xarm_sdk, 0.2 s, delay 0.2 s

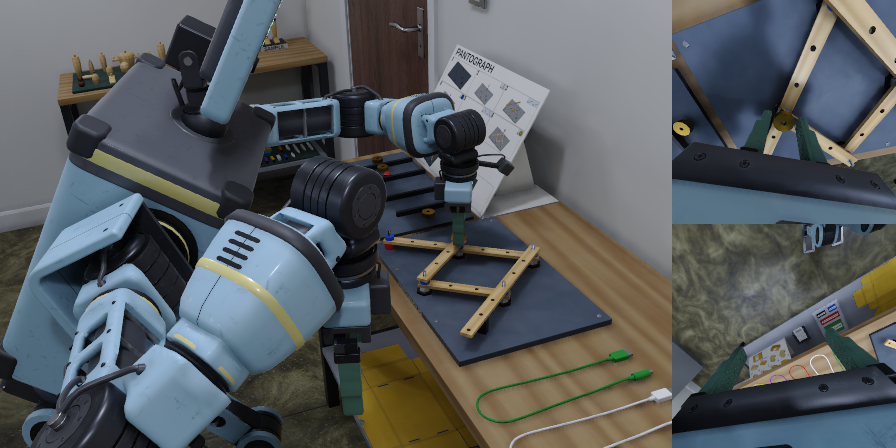R 349 -384 231, 0 -1 -100, 0 100 -1, 110. L 539 199 57, 0 0 -100, -17 -99 0, 35. Base. Camera 386 -995 744, -6 88 -48, 100 3 -8
right.set_servo_cartesian([349.0, -383.7, 230.8, -179.7, 0.2, 180.0])
right.set_gripper_position(850)
left.set_servo_cartesian([538.6, 198.8, 57.2, 179.8, 0.0, -9.8])
left.set_gripper_position(271)
base.move(0.0, 0.0, 0.0)

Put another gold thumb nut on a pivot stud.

right.set_servo_cartesian([349.1, -383.7, 230.6, -179.7, 0.1, 180.0])
left.set_servo_cartesian([538.2, 201.8, 72.0, 179.8, 0.0, 14.6])
base.move(0.0, 0.1, 0.0)
